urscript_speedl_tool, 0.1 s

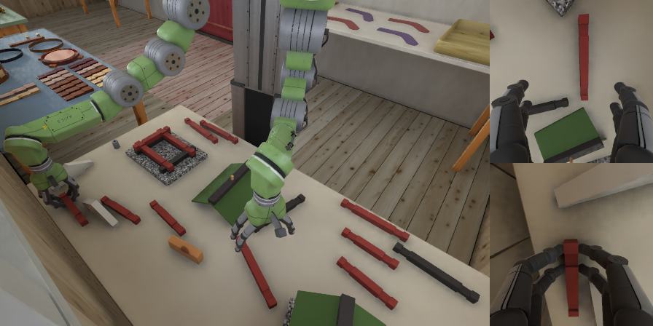R -607 736 581, 0 100 0, 68 0 73, 19, tips 18 -17 147, 18 17 147, -18 17 147, -18 -17 147. L 49 632 385, -1 100 0, -94 0 -33, 126, tips 18 74 147, 18 -74 147, -18 -74 147, -18 74 147. Base. Camera 756, 0 70 72, 100 0 0

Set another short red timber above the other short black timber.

speedl(in_tool([-0.001, 0.000, -0.041, 0.00, 0.00, 0.00]), a=5) # right
rq_move(249) # right
set_thumb([-0.001, 0.045, -0.026]) # right
set_index([0.000, -0.072, -0.024]) # right
set_middle([0.000, -0.068, -0.028]) # right
set_ring([0.000, 0.066, -0.028]) # right
speedl(in_tool([0.000, 0.000, 0.000, 0.00, 0.00, 0.00]), a=5) # left
rq_move(0) # left
set_thumb([0.000, 0.000, 0.000]) # left
set_index([0.000, 0.000, 0.000]) # left
set_middle([0.000, 0.000, 0.000]) # left
set_ring([0.000, 0.000, 0.000]) # left
set_base([0.000, 0.000, 0.00])
